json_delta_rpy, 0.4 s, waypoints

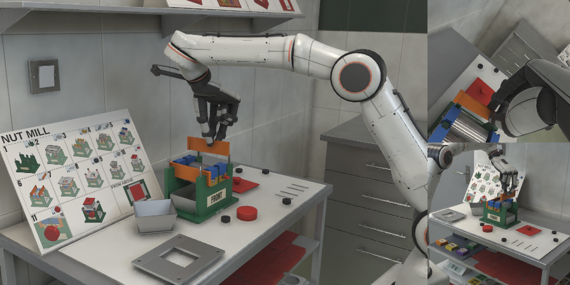R 674 76 206, -3 -3 -100, 21 -98 3, 0, tips 21 57 177, 34 77 178, 9 78 178, -15 61 79, -31 60 73. Base. Camera -190 907 530, 69 -67 -27, -69 -72 2

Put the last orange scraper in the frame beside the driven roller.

{"arm": {"position": {"x": -0.8, "y": -2.0, "z": -12.8}, "rotation": {"roll": -0.8, "pitch": 0.9, "yaw": -1.5}, "thumb": {"thumb_x": 1.8, "thumb_y": 19.2, "thumb_z": -7.1}, "index": {"index_x": -2.5, "index_y": -8.6, "index_z": -3.5}, "middle": {"middle_x": -1.3, "middle_y": -8.7, "middle_z": -4.4}, "ring": {"ring_x": -0.3, "ring_y": 0.5, "ring_z": -0.4}, "little": {"little_x": 0.6, "little_y": -0.1, "little_z": 0.1}}, "base": {"forward": -0.1, "left": -0.3, "turn_left": 0.0}}
